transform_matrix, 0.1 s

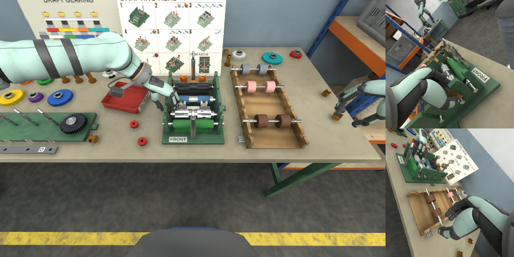R 413 -349 190, 0 0 -100, 91 42 0, 26, tips 13 20 105, 18 59 106, 3 59 105. L 533 83 81, -4 -2 -100, -1 100 -2, 17, tips 12 -24 104, 18 -53 105, 3 -54 105. Base. Head 0 42. Camera 197 -1 460, 56 0 -83, 0 -100 0
right matrix: -0.422 0.907 0.002 0.413 0.907 0.422 0.001 -0.349 0.000 0.002 -1.000 0.190; gripper: 0.026; thumb: 0.013 0.020 0.105; index: 0.018 0.059 0.106; middle: 0.003 0.059 0.105
left matrix: -0.999 -0.008 -0.040 0.533 -0.007 1.000 -0.019 0.083 0.040 -0.019 -0.999 0.081; gripper: 0.017; thumb: 0.012 -0.024 0.104; index: 0.018 -0.053 0.105; middle: 0.003 -0.054 0.105
base: 0.000 0.000 0.000
head: 0.002 0.734

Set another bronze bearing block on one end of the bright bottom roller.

right matrix: -0.422 0.907 0.001 0.413 0.907 0.422 0.000 -0.349 0.000 0.001 -1.000 0.190; gripper: 0.029; thumb: 0.013 0.017 0.105; index: 0.018 0.062 0.106; middle: 0.003 0.061 0.105
left matrix: -0.999 -0.007 -0.040 0.533 -0.006 1.000 -0.019 0.083 0.040 -0.019 -0.999 0.081; gripper: 0.002; thumb: 0.013 -0.028 0.103; index: 0.018 -0.049 0.104; middle: 0.003 -0.053 0.105
head: 0.000 0.732
